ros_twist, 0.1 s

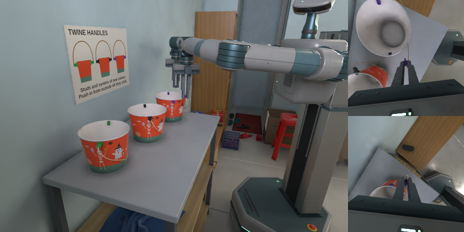R 678 -268 172, 0 1 -100, -99 -17 0, 12. L 634 -15 173, 0 -1 -100, -99 -17 0, 12. Base. Camera 720 1071 470, -2 -93 -35, -100 2 2

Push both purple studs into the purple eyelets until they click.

right_twist: {linear: {x: 0.111, y: 0.034, z: -0.062}, angular: {x: -0.03, y: -0.03, z: -0.04}}
right_gripper: {position: 0.000}
left_twist: {linear: {x: 0.111, y: 0.016, z: -0.062}, angular: {x: 0.00, y: -0.03, z: -0.05}}
left_gripper: {position: 0.000}
cmd_vel: {linear: {x: 0.000, y: 0.000}, angular: {z: 0.00}}
